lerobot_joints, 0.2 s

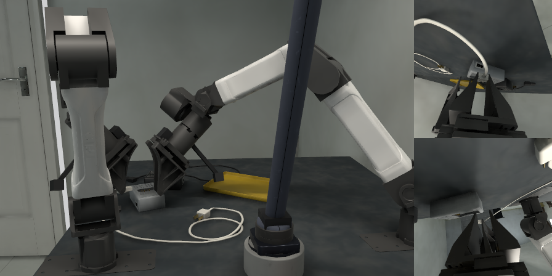R joints 58 39 77 29 55 -37, 280 191 51, -24 70 -67, -96 -29 4, 26. L joints -14 -17 135 54 54 -72, 278 286 59, 25 -54 -81, 88 47 -4, 19. Camera -570 170 363, 97 -10 -22, -11 -99 -2
{"right_j1.pos": 57.6, "right_j2.pos": 38.6, "right_j3.pos": 77.3, "right_j4.pos": 29.2, "right_j5.pos": 54.7, "right_j6.pos": -36.6, "right_grip.pos": 35, "left_j1.pos": -13.7, "left_j2.pos": -16.6, "left_j3.pos": 134.7, "left_j4.pos": 54.0, "left_j5.pos": 54.4, "left_j6.pos": -72.4, "left_grip.pos": 25}

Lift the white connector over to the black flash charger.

{"right_j1.pos": 55.9, "right_j2.pos": 38.5, "right_j3.pos": 71.6, "right_j4.pos": 36.8, "right_j5.pos": 57.5, "right_j6.pos": -35.3, "right_grip.pos": 35, "left_j1.pos": -13.4, "left_j2.pos": -23.0, "left_j3.pos": 134.6, "left_j4.pos": 51.3, "left_j5.pos": 51.1, "left_j6.pos": -55.4, "left_grip.pos": 19}
